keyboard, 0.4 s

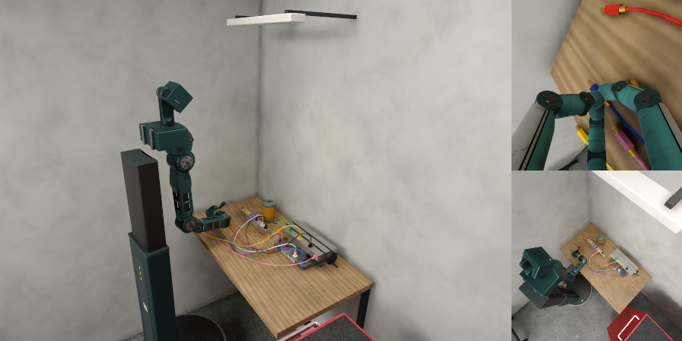R -284 1048 1782, -42 64 64, 36 76 -53, 0, tips 0 1 144, 9 5 150, -10 6 150. Base. Camera 1940, 1 37 93, 100 -2 0

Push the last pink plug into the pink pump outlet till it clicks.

> d3 f20 w4 z43
